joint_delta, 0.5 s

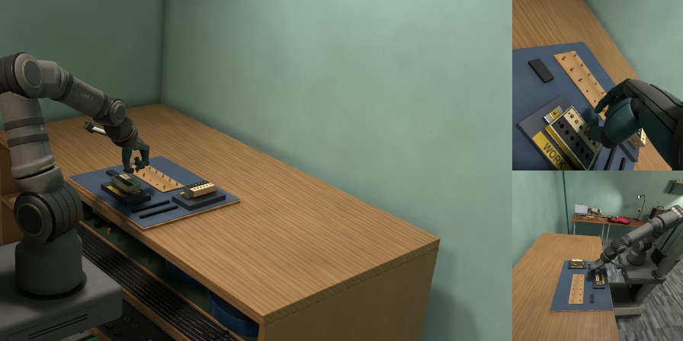R joints -111 24 -83 121 21 22 10, 423 230 64, 0 0 -100, 99 17 0, 1, tips 15 29 91, 15 49 92, 5 36 59. Torso joints 457. Base. Camera -618 -1243 843, 65 66 -38, 73 -67 10

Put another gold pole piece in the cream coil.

R855526768411606462332501t500500500i500501500m500500503 B500500500
